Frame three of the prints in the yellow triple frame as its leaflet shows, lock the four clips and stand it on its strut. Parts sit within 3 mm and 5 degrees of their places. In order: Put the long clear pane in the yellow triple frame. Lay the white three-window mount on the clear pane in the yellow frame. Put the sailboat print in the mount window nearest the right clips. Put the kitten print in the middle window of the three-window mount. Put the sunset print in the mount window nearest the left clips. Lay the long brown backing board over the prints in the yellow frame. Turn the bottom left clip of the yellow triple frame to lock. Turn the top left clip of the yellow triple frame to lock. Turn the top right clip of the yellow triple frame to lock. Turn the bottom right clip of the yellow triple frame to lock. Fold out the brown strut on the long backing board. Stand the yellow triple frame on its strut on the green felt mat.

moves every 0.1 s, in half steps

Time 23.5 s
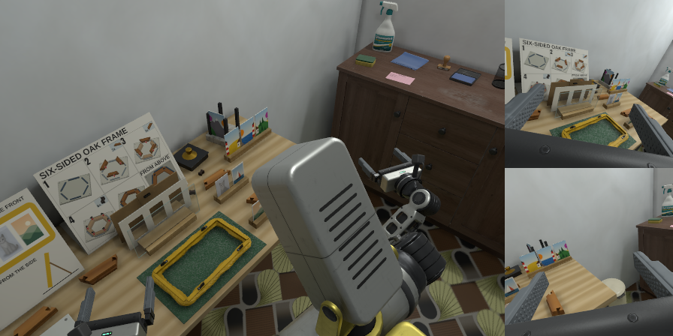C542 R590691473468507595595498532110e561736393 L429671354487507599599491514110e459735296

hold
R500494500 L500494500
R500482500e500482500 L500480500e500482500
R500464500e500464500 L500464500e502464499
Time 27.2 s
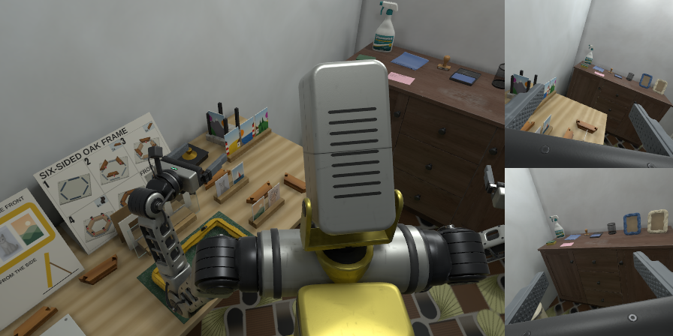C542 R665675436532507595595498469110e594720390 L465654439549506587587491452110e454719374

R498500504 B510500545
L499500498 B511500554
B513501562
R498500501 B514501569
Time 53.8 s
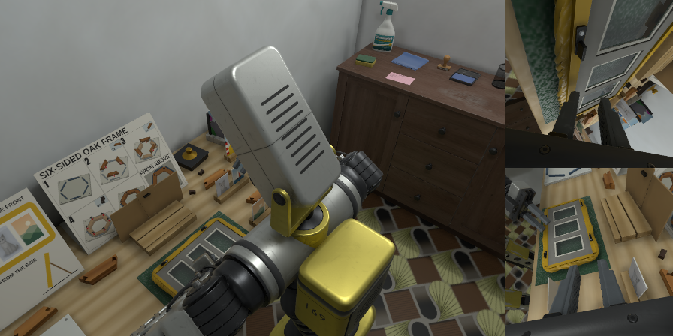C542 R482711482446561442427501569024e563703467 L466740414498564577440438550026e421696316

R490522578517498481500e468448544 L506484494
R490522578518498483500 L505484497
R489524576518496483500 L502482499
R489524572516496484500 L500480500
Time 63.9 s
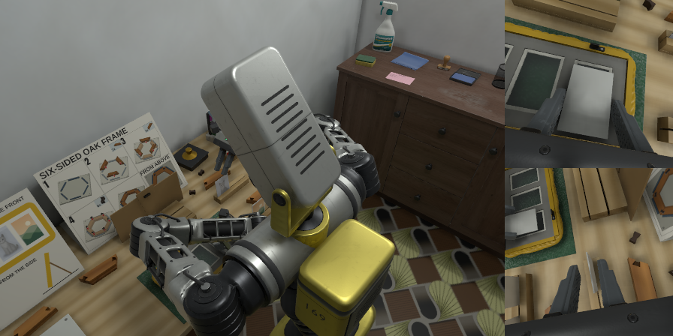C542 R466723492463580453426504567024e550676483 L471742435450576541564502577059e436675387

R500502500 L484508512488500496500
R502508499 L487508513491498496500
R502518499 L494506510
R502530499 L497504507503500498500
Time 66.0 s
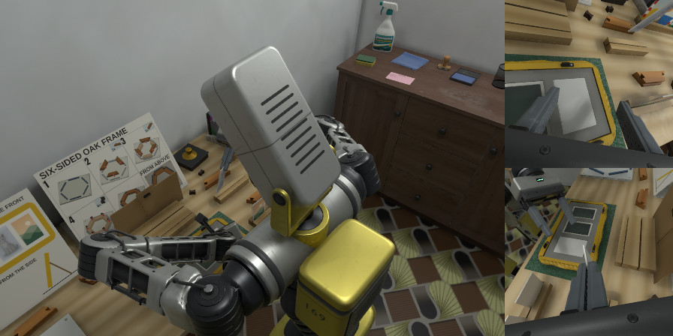C542 R471707478465559427407485532001e552678482 L469731435485564575588474540074e415665365

R513500420482456532500 L503466486532546488500
R514500422484456533500 L506464483532546488500
R515500424484456533500 L507464480532546488500
R514500429483458531500 L505466481531544489500
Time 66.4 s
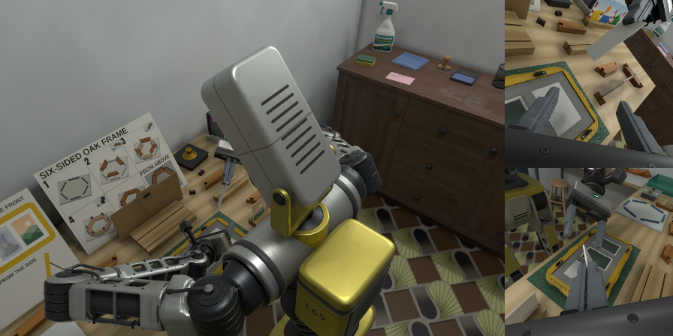C542 R474707461480543412407464504001e550685479 L470723431519544588592460500074e407666342

R510500450489470521500 L503478486522532494500
R505500474494484510500 L499490491512518497500
R505500485497492507500 L502492496508510498500
R503500486496492505500 L502494496507508496500
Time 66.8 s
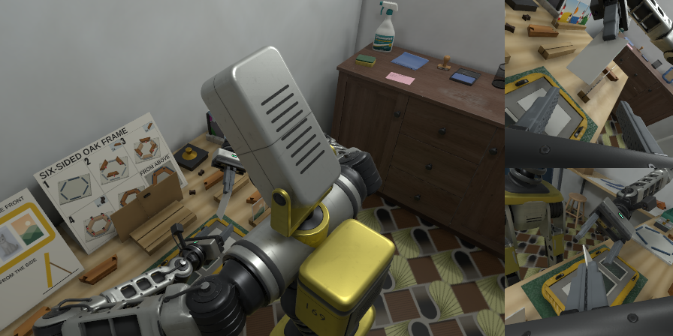C542 R475707451492534406414450489001e547688477 L470719428539530587587458475074e408672329

R503500486496492505500 L502494496505508497500
R503500486497492507500 L502492496507510496500e511528472
R503500486497492507500 L503490498508510498500e517538466
R502500485497492507500 L502494496506508499500e526552461
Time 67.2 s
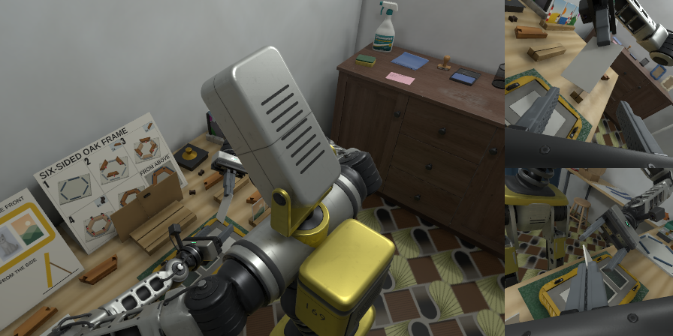C542 R476707448497531405417446485001e546689476 L471717428546525585584457467074e410678323

R502500485497492507500 L508492498506510499500
R503500486497490507500 L502494496506510499500e556586450
R505500476494484510500 L494494490508512498500e566584451
R509502460491476517500 L495486484515522494500
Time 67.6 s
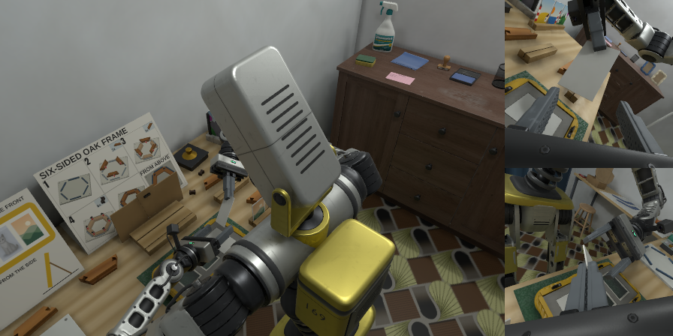C542 R477707444503528404422440480001e544691475 L471716426553521582581458458074e421695312

R512502453489472521500 L500476484521528492500
R510502462490478518500 L499476487519524493500
R508502474493484511500 L499484491513516495500
R504500488
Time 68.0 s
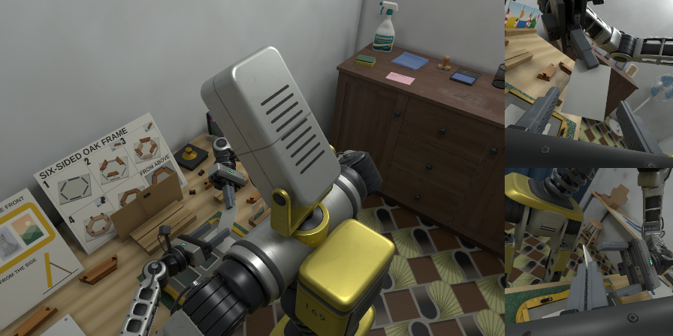C542 R479707436515523404434430473001e540694472 L470712423566509574571460442074e428703311

R501500497501498502500 L502498499502502499500
hold
hold
L504500507
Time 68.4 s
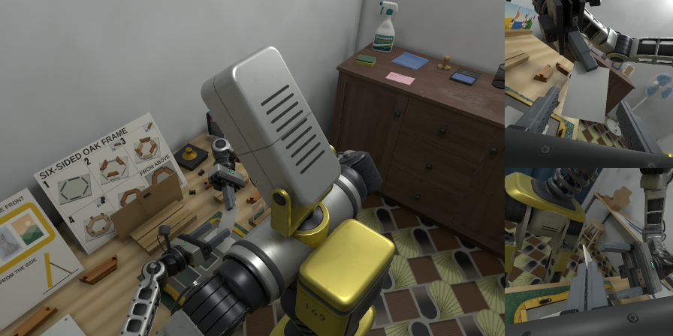C542 R479708435517523404435429471001e540694472 L471712423568507573569461439074e429703311

L510500513
L516502519
L521504523
L518502522
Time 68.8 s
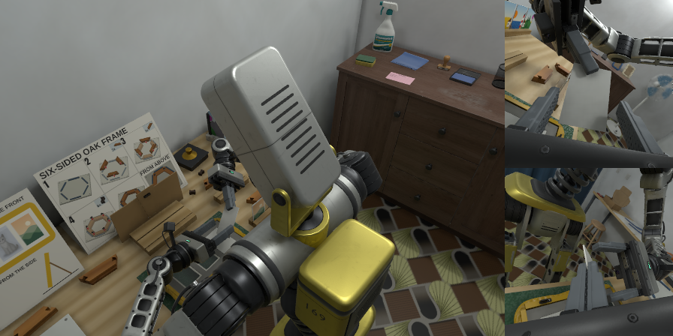C542 R479707436517524404435429471001e540694472 L473712426568507573569461439074e429705315

L512502516500500500482
hold
hold
hold
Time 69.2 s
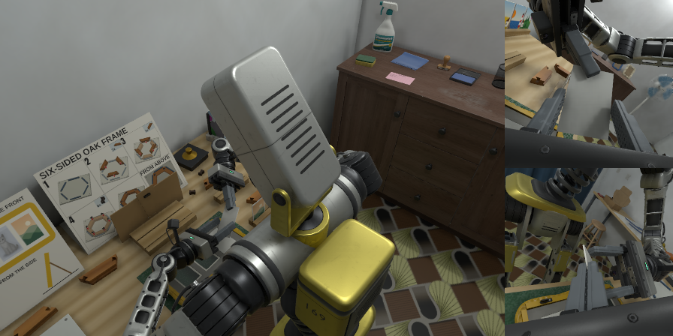C542 R479708436517524404435429471001e540694472 L475712429568507573569461439059e429706317

R499498498500500500523 L501500502500500500496
hold
hold
hold
R501500502
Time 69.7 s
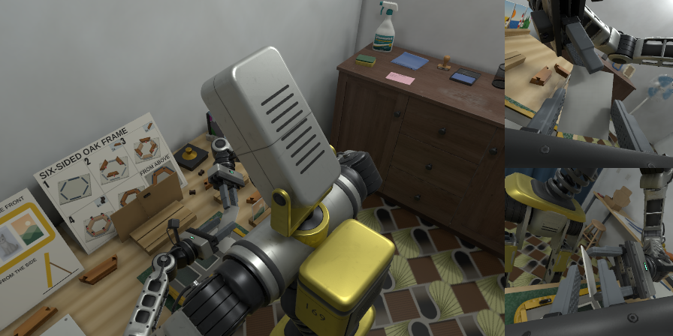C542 R479707435517524404435429471024e540694472 L476712429568507573569461439059e429706317

R503494510
R506488518
R505490513 L500498500e479480503
R503496505 Le462462506
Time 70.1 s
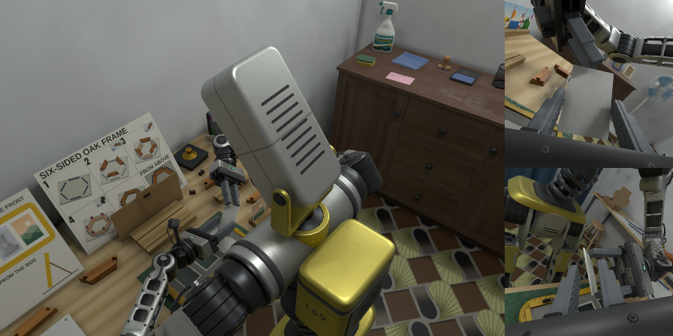C542 R480705438517524404435429471024e541693473 L476712429568507573569461439059e427704317

R501500502 Le459456510
Le465460512
Le469462511
Le472464512
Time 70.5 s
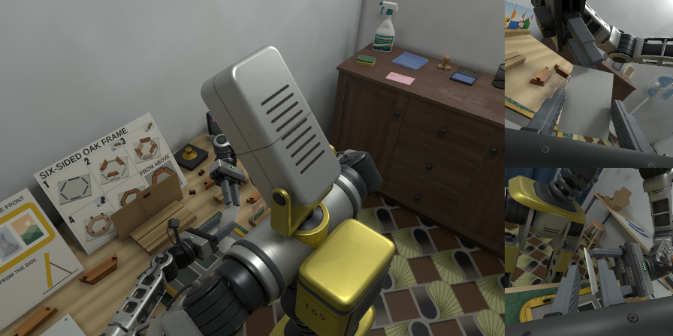C542 R480705438517524404435429471024e541693473 L476712429568507573569460439059e420695320

Le476466514
Le478468513
Le479468515
Le480468517
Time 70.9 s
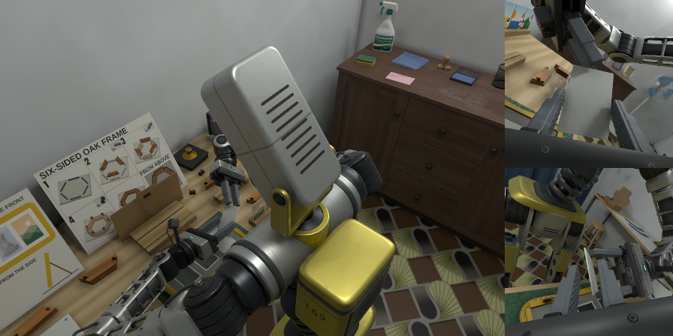C542 R480706438517524404435429471024e541693473 L476712429568507573569461440059e415688323

Le481468516
Le484470516
Le485470518
Le486470520
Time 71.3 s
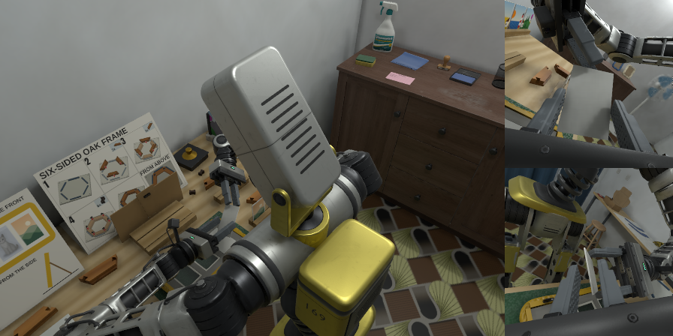C542 R480705438517524404435429471024e541693473 L476712429568507573569460439059e411682327

R501500502499502498500 L498500501500498500500e487470517
R507494516503510493500 L496504500495492503500e494484501
R517490532506518487500 L495512499489484504500
R519496535511530479500 L490520499482470506500
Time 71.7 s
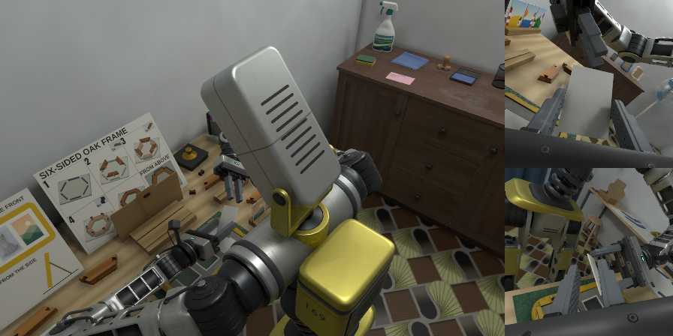C542 R482704443509526404428435476024e545692475 L475714429561513578575459448059e410679327

R517508529515538470500 L485528498476460510500
R517516525516542467500e573478517 L483534494470456513500
R516518523517542469500 L482534492470456513500e562582451
R517520525516542467500 L477536493470452513500e566580470
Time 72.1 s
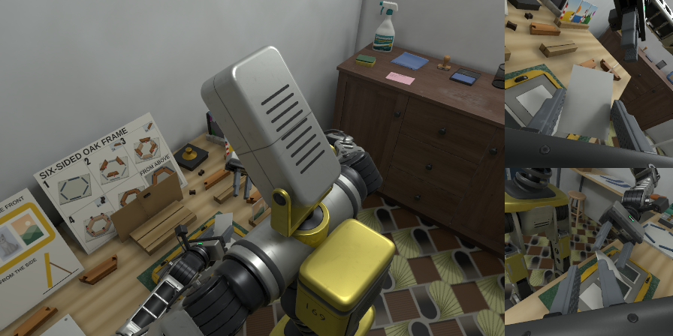C542 R486708448487538408410457495024e561687478 L471721428531535588590460484059e420694315

R518520526516544467500 L474536492469448514500e568580490
R518522526517546466500 L474536488468446512500
R519520528517546466500 L476534487468446512500
R520520530517546466500 L476534487467448515500
